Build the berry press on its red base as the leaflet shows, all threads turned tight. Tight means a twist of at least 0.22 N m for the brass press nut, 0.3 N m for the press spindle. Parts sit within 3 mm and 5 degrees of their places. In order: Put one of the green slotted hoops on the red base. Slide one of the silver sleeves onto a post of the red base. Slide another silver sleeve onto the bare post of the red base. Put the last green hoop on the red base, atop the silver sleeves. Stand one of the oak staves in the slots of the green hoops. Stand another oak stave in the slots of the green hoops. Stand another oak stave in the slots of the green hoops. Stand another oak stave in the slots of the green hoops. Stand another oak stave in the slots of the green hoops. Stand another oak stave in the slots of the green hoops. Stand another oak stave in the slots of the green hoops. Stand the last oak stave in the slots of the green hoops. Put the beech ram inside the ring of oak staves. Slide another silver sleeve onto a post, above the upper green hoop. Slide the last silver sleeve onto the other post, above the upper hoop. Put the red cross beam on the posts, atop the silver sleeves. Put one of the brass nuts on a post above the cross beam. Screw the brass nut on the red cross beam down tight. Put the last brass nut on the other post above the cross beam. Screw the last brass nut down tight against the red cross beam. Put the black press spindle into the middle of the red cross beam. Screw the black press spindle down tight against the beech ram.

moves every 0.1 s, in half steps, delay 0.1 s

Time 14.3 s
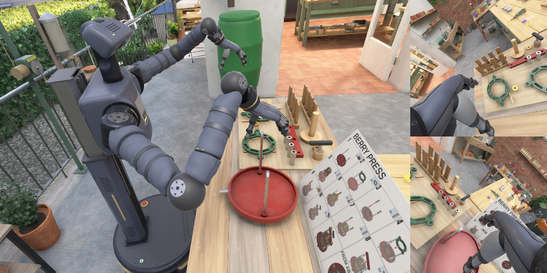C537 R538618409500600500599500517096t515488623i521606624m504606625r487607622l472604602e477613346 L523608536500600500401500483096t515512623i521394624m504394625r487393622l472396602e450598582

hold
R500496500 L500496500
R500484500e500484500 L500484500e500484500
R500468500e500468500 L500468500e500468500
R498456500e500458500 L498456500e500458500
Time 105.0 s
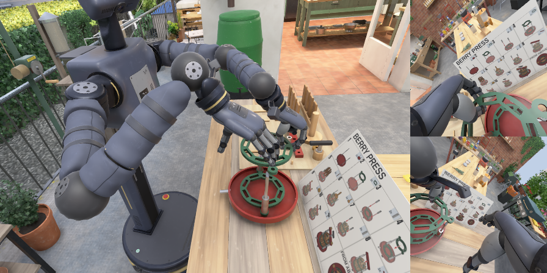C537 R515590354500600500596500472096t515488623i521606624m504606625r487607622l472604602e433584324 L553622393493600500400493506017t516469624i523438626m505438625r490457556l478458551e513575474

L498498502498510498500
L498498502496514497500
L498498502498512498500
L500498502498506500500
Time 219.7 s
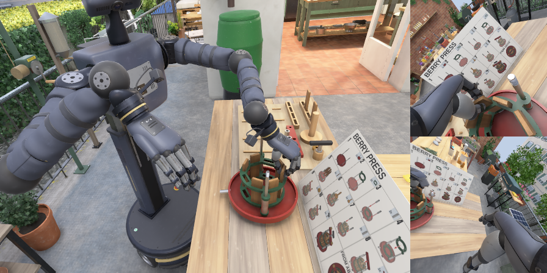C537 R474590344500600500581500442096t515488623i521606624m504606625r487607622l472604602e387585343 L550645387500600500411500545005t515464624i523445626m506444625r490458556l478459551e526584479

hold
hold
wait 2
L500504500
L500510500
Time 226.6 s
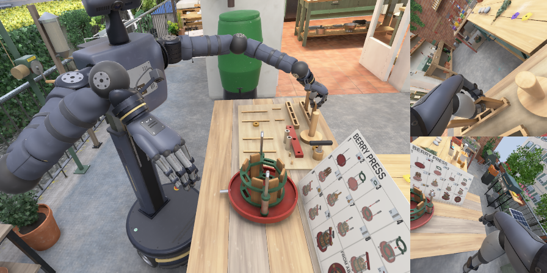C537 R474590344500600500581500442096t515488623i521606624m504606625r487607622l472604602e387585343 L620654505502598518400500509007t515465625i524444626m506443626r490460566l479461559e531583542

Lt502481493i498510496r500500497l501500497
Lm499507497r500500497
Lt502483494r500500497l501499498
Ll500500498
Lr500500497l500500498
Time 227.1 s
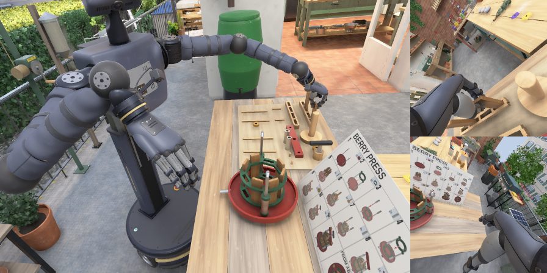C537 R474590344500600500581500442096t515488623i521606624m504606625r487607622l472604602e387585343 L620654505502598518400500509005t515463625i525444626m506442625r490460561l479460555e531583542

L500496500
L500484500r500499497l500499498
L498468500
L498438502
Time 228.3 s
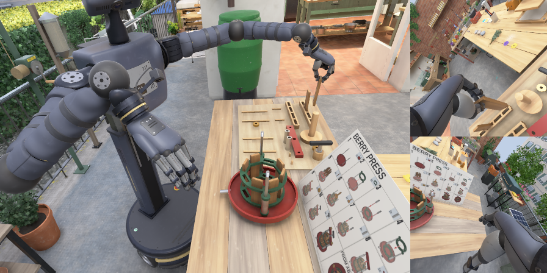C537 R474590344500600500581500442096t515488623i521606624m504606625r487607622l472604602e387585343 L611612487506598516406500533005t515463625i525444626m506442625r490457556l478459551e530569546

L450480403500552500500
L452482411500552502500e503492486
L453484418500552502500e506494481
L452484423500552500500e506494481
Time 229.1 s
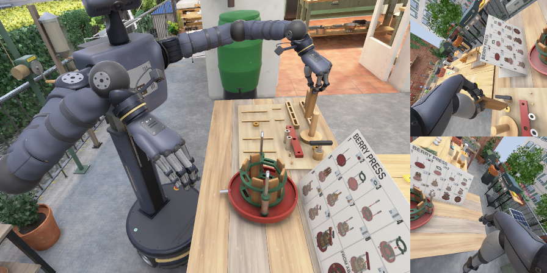C537 R474590344500600500581500442096t515488623i521606624m504606625r487607622l472604602e387585343 L590606451516598507458500591005t515463625i525444626m506442625r490457556l478459551e533568537

L449496435500552500500
L447496437500552500500
L446498441500552500500e508500461
L444498440500552500500
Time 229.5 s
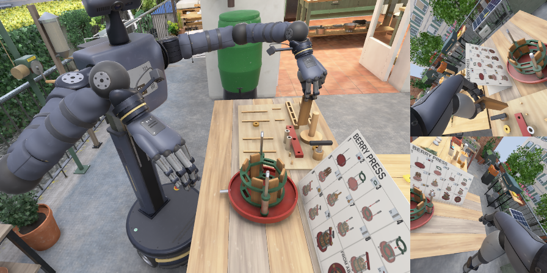C537 R474590344500600500581500442096t515488623i521606624m504606625r487607622l472604602e387585343 L579605437517598501495500600005t515463625i525444626m506442625r490457556l478459551e535569530

L442500442500552500500
L442500442500554502500
L440500444500554502500
L438500443500552500500
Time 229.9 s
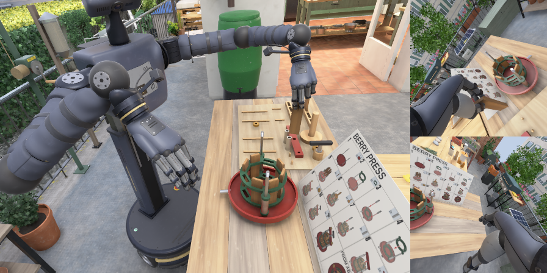C537 R474590344500600500581500442096t515488623i521606624m504606625r487607622l472604602e387585343 L566605424516599494535500594005t515463625i525444626m506442625r490457556l478459551e536571518

L433500444500552500500e497502440
Re498498500 L429500444500552500500e496500436
L427498443500552500500e491502433
Re496496499 L422498442500552502500e490502427
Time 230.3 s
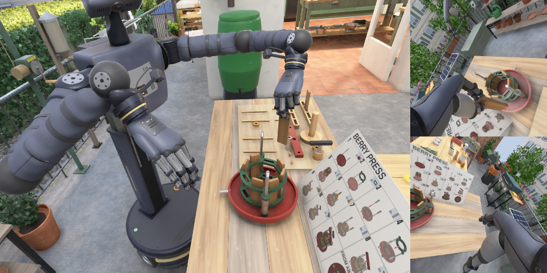C537 R474590344500600500581500442096t515488623i521606624m504606625r487607622l472604602e387585343 L551605412513599488568500573005t515463625i525444626m506442625r490457556l478459551e535572504

L416500441500552500500e483504421
Re498496500 L407498435500552500500e479498417
L401502434500550500500e470502411
L410514440500542500500t504483494i497512495m500508496e468504421
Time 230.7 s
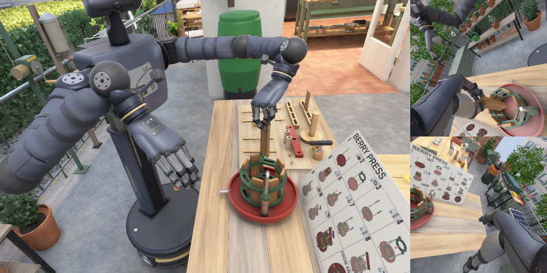C537 R474590344500600500581500442096t515488623i521606624m504606625r487607622l472604602e387585343 L531605398507599484591500542005t515463625i525444626m506442625r490457556l478459551e530572486

L426536453500530500500e474514444
L455548471500516500500
L482556488
L496548499
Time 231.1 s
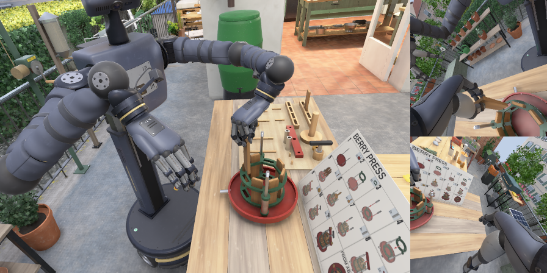C537 R473590344500600500581500442096t515488623i521606624m504606625r487607622l472604602e387585343 L519615391505599484596500528005t515463625i525445626m506442625r490457556l478459551e526577478

L500530502
L500512502
hold
L500500500
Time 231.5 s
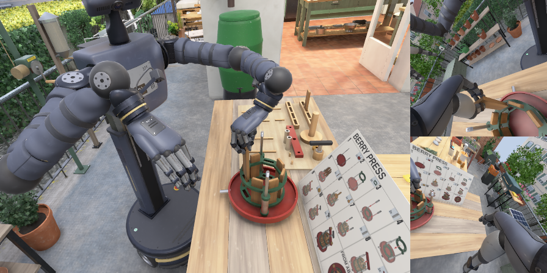C537 R474590344500600500581500442096t515488623i521606624m504606625r487607622l472604602e387585343 L519619391505599484596500528005t515463625i525445626m506442625r490457556l478459551e526579478

L500500500
hold
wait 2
L500498500498498502500
L500498500497494504500
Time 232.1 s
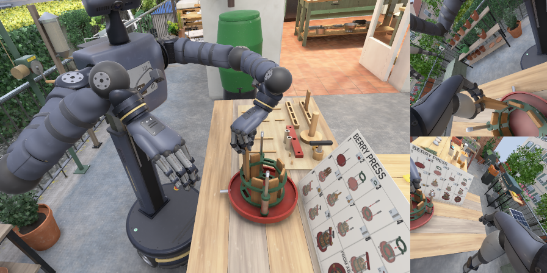C537 R474590344500600500581500442096t515488623i521606624m504606625r487607622l472604602e387585343 L519619391505598483596500529005t515463625i525445626m506442625r490457556l478459551e526579478

L502500500499490504500
L502500498499488504500
L502500498497490504500
L502500500497494504500
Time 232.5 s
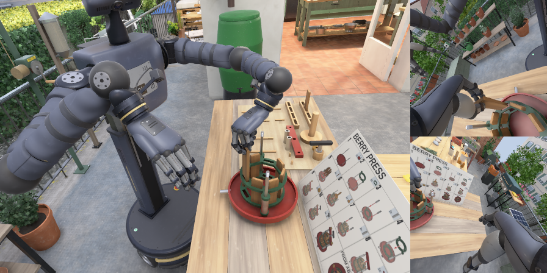C537 R474590344500600500581500442096t515488623i521606624m504606625r487607622l472604602e387585343 L520619391503598482593504536005t515463625i525445626m506442625r490457556l478459551e527580480

hold
L498500500500498500500
hold
hold
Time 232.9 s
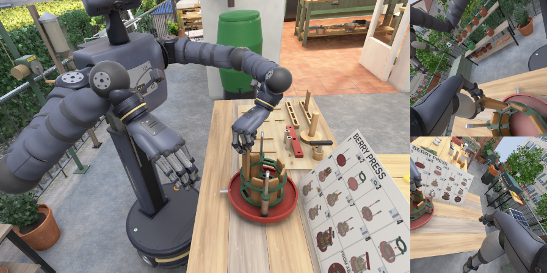C537 R474590344500600500581500442096t515488623i521606624m504606625r487607622l472604602e387585343 L520619391503598482593504537005t515463625i525445626m506442625r490457556l478459551e527581481

hold
L500498502
Lt505482494i496512496m500507497
hold
L500502500
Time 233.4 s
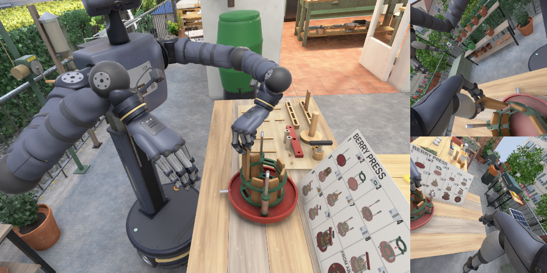C537 R474590344500600500581500442096t515488623i521606624m504606625r487607622l472604602e387585343 L520619391503598482593504537005t516463625i524444626m507443625r490457556l478459551e527581481

L500506500
L500510500
L500514500
L500516500
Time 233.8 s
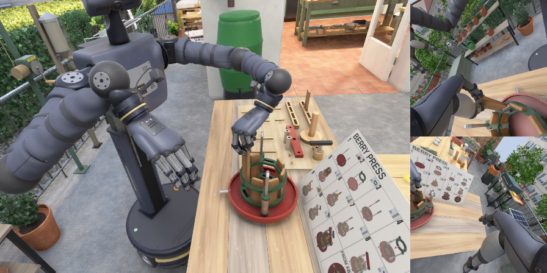C537 R474590344500600500581500442096t515488623i521606624m504606625r487607622l472604602e387585343 L520621391503598482593504537005t516464625i524444626m507443625r490457556l478459551e527582481

L500510500
hold
hold
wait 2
L502498500
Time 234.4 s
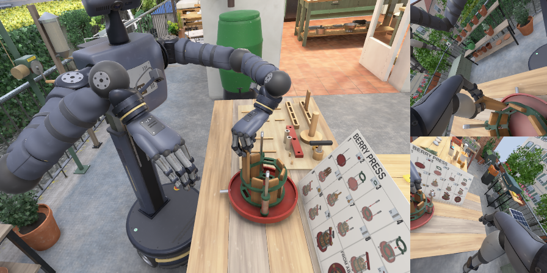C537 R473590344500600500581500442096t515488623i521606624m504606625r487607622l472604602e387585343 L519622391503598482593504537005t516463625i524444626m507443625r490457556l478459551e527582481

L502490500
L500484500t503482494m499505498
L498484500
L498490502
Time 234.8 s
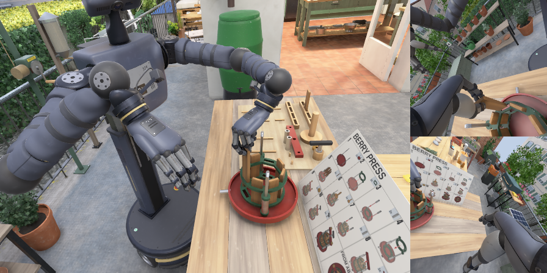C537 R474590344500600500581500442096t515488623i521606624m504606625r487607622l472604602e387585343 L520619391503598482593504538005t516463625i524444626m506443625r490457556l478459551e527581481

hold
hold
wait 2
L502496500502504500500
L502494500504506501500
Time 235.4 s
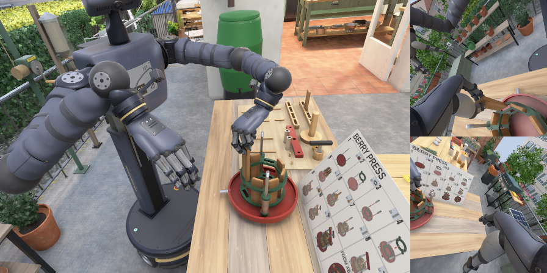C537 R474590344500600500581500442096t515488623i521606624m504606625r487607622l472604602e387585343 L520619391503598482593504537005t516463625i524444626m506442625r490457556l478459551e527581481

L500494498506506501500
L502496498504506501500
hold
hold
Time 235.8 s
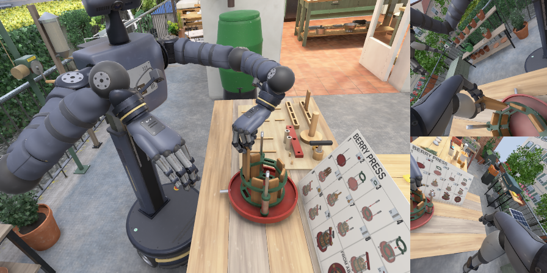C537 R474590344500600500581500442096t515488623i521606624m504606625r487607622l472604602e387585343 L520618390501599485594504533005t516463625i524444626m506442625r490457556l478459551e526580477

L500498502
hold
hold
hold
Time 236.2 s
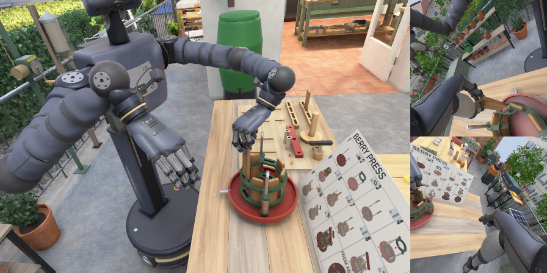C537 R474590344500600500581500442096t515488623i521606624m504606625r487607622l472604602e387585343 L520618391501599485594504533005t516463625i524444626m506442625r490457556l478459551e526580478

hold
L500500500502498500500
hold
L500502500t502482493m500506497
L500506500e501494504
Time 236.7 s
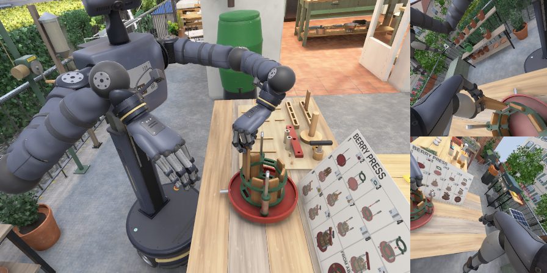C537 R474590344500600500581500442096t515488623i521606624m504606625r487607622l472604602e387585343 L520618391501599486594504534005t515463625i524444626m506442625r490457556l478459551e525580477

L500510502e502500500
L500512502e501504504
L500516502
L500510500
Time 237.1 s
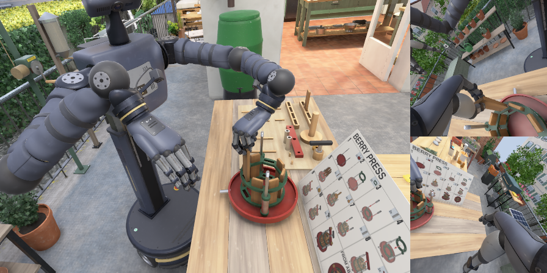C537 R474590344500600500581500442096t515488623i521606624m504606625r487607622l472604602e387585343 L520621391501599486594504534005t515463625i524445626m507442625r490457556l478459551e526580478

L500504500
hold
hold
hold
L500510500
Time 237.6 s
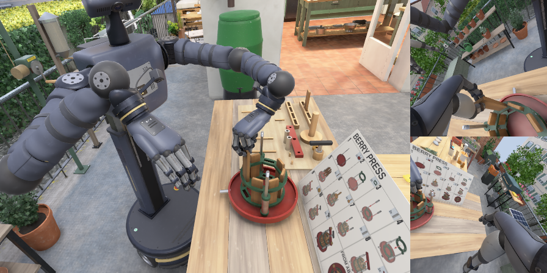C537 R474590344500600500581500442096t515488623i521606624m504606625r487607622l472604602e387585343 L520621391501599486594504534005t515463625i524445626m507442625r490457556l478459551e526580478

L500524500
L500542500
L500554500
L500556500
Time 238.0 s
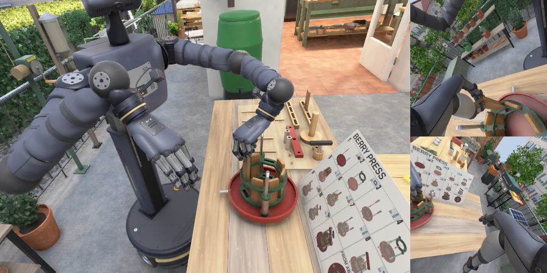C537 R474590344500600500581500442096t515488623i521606624m504606625r487607622l472604602e387585343 L520630391501599486594504534005t515463625i524445626m507442625r490457556l478459551e525585478

L500550500
L500536502
L500524502
L500512500
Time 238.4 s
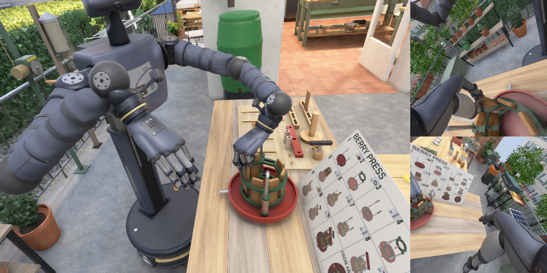C537 R474590344500600500581500442096t515488623i521606624m504606625r487607622l472604602e387585343 L520638391501599486594504534005t515463625i524445626m507442625r490457556l478459551e525589478

L500508500
L500508500
L500512500
L500514500
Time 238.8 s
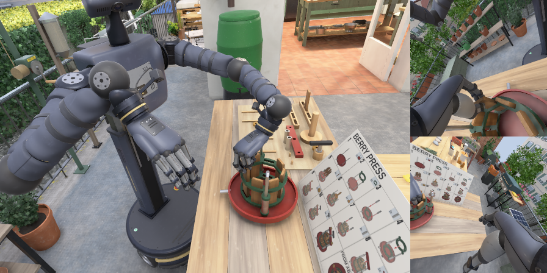C537 R474590344500600500581500442096t515488623i521606624m504606625r487607622l472604602e387585343 L520640391501599486594504534005t515463625i524445626m507442625r490457556l478459551e524591478

L500516502
L500510502
Lt504482494i498512495m499506498
hold
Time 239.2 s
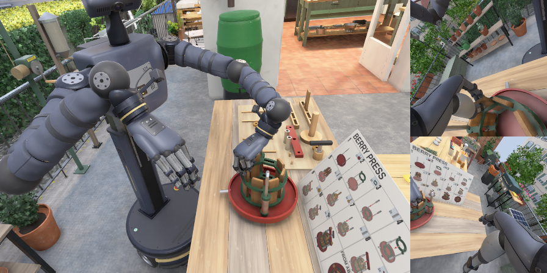C537 R474590344500600500581500442096t515488623i521606624m504606625r487607622l472604602e387585343 L520642391501599486594504534005t515463625i524445626m507442625r490457556l478459551e524592478

hold
hold
L500506500
L500512500e498498500
L500512500
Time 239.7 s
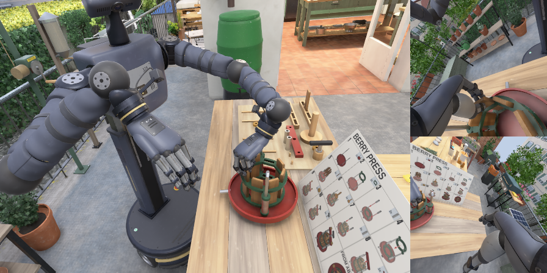C537 R474590344500600500581500442096t515488623i521606624m504606625r487607622l472604602e387585343 L520643391501599486594504534005t515464625i525445626m506442625r490457556l478459551e524592477

L500510500t503486496i497508497m500504498
Lt501495499i499503499m500502499
Lt500501500i500499500m500499500
Lt500502500i501498500m500498500
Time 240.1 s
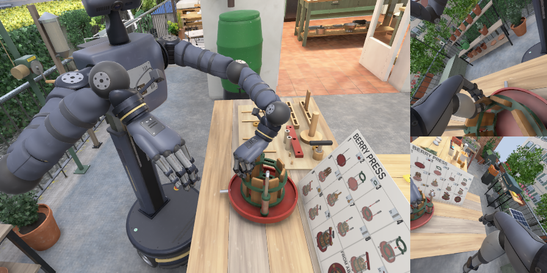C537 R474590344500600500581500442096t515488623i521606624m504606625r487607622l472604602e387585343 L520645391501599486594504534006t515465625i525444626m506442625r490457556l478459551e523592477

Lt500503500i500497500m500496500
Lt500504500i500496500m500496500
Lt500507499i499491499m500493500r500502504l500501504
Lt500505499i499493499m500496500l500501503
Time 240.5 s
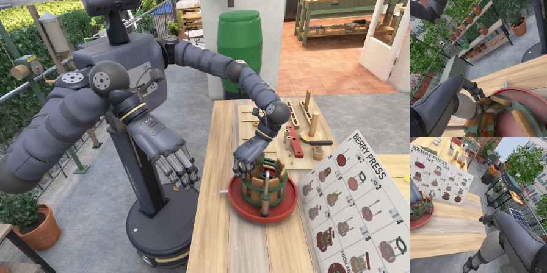C537 R474590344500600500581500442096t515488623i521606624m504606625r487607622l472604602e387585343 L520645391501599486594504534014t515468625i525441626m506438625r490457556l478459551e523592477

Lr500502507l501502506
Lr500500504l500500503
L500498500r500500502l500500503
L500486500r500500502l500500502
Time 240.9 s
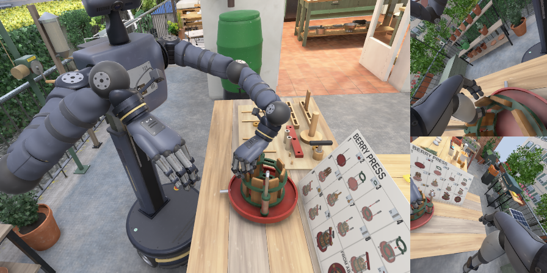C537 R474590344500600500581500442096t515488623i521606624m504606625r487607622l472604602e387585343 L520645391501599486594504534023t515472624i524434625m506435625r490459562l478460556e523592477

L503470505t500499500
L517452518498498500500
L536442533500492500500t500501500i500499500m500499500r500500502l501500501
L562458557500478502500t500501500
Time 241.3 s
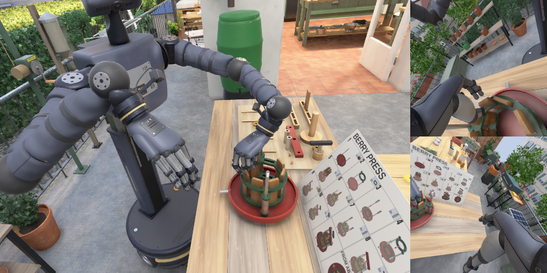C537 R473590344500600500581500442096t515488623i521606624m504606625r487607622l472604602e387585343 L523637393502599485594504535022t515472624i524434625m506435625r490459564l478460558e527588482

L583484577499464504500l500500501e539490595
L595498588501456504500r500501501
L597500590501452504500
L591502587501450504500
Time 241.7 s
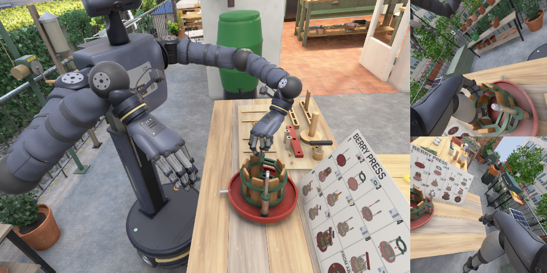C537 R474590344500600500581500442096t515488623i521606624m504606625r487607622l472604602e387585343 L541634409503599486580505559024t515473624i524433625m506434625r490460566l478460559e534587503

L586502584501448504500e508498597
L581502579499448504500e503492590
L575502578499448504500
L570504579501448504500
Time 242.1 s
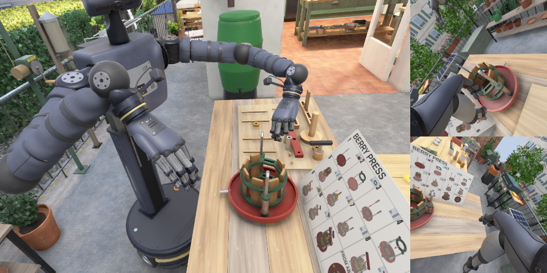C537 R474590344500600500581500442096t515488623i521606624m504606625r487607622l472604602e387585343 L559634427505599488552508585024t515473624i524433625m506434625r490460566l478460559e535587523

L566504578502448502500
L564504578502448502500
L561502577501448504500e488488563
L559502576501450504500e484486560
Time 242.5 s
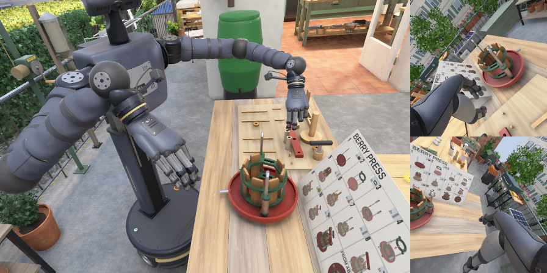C537 R474590344500600500581500442096t515488623i521606624m504606625r487607622l472604602e387585343 L574635444506599491514508599024t515473624i524433625m506434625r490460566l478460559e532586538

L558504578500450502500e483488558
L556506580500448502500e481486555
L554506582501448504500
L554504582501448504500
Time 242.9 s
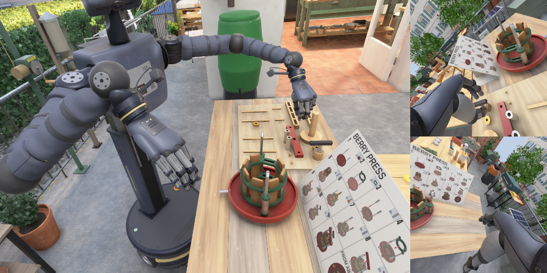C537 R474590344500600500581500442096t515488623i521606624m504606625r487607622l472604602e387585343 L586636462507600494476508597024t515473624i524433625m506434625r490460566l478460559e528583550

L553504584501448504500
L551504585502448502500
L550506589502448502500
L549506593501448504500
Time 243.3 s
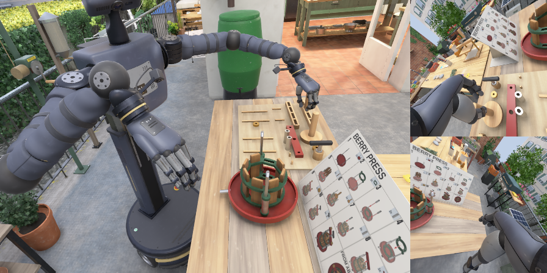C537 R474590344500600500581500442096t515488623i521606624m504606625r487607622l472604602e387585343 L598637480505600497440506580024t515473624i524433625m506434625r490460566l478460559e525581557

L549506597501448504500
L548506601502448502500e488486522
L549506607502448502500
L549504613499450504500
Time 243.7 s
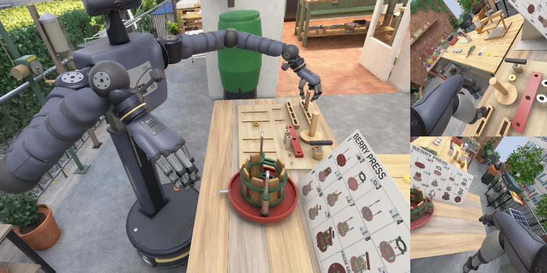C537 R474590344500600500581500442096t515488623i521606624m504606625r487607622l472604602e387585343 L608638502503600499414503551024t515473624i524433625m506434625r490460566l478460559e522579562

L548508619501452504500
L545506613502458502500
L543506602502466502500
L535510584502476500500
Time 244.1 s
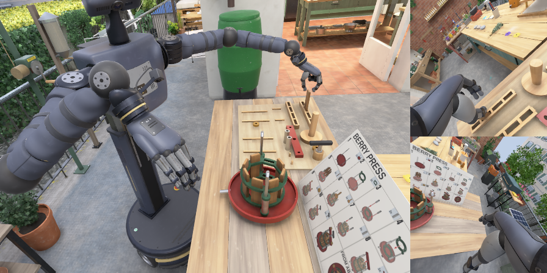C537 R474590344500600500581500442096t515488623i521606624m504606625r487607622l472604602e387585343 L619640526501600499402501520024t515473624i524433625m506434625r490460566l478460559e522580562

L525514560502484500500
L514516533500492500500
L504518513
L500514502
